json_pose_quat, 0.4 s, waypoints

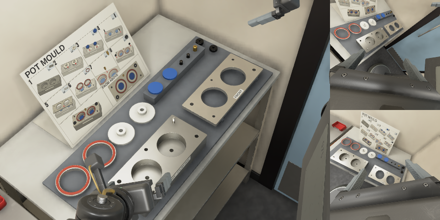R 318 -527 1294, 75 -8 -65, 21 -91 35, 110. L 453 35 1236, -3 -75 -66, -92 -24 32, 110. Base. Camera 273 432 2001, 18 -60 -78, -96 -28 -1
{"right": {"position": [0.318, -0.527, 1.294], "rotation": [0.121, 0.893, 0.172, 0.399], "gripper": 0.110}, "left": {"position": [0.453, 0.035, 1.236], "rotation": [0.353, 0.758, -0.505, 0.214], "gripper": 0.110}, "base": [0.000, 0.000, 0.000]}

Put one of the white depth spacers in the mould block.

{"right": {"position": [0.324, -0.527, 1.293], "rotation": [0.120, 0.894, 0.172, 0.396]}, "left": {"position": [0.459, 0.036, 1.234], "rotation": [0.355, 0.758, -0.504, 0.212]}, "base": [0.061, 0.001, 0.022]}
